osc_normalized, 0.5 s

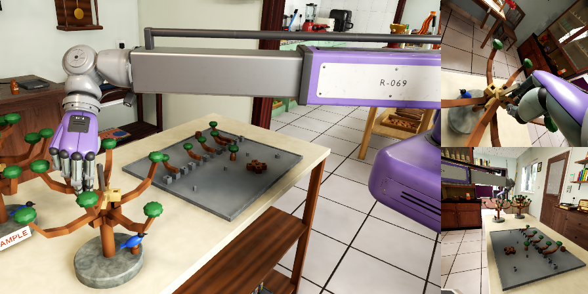R 439 642 192, 1 12 -99, -92 39 3, 7, tips 15 37 122, 23 59 122, 5 57 123, -8 29 63, -17 31 56. Base. Camera -132 765 531, 72 -55 -42, -59 -81 5

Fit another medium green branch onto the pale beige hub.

[0.000, 0.000, 0.000, 0.000, 0.000, 0.000, 0.80, -0.001, -0.101, 0.038, 0.002, 0.033, 0.007, 0.000, 0.071, 0.033, -0.001, 0.001, 0.007, 0.000, 0.000, 0.000, 0.000, 0.000, 0.000]
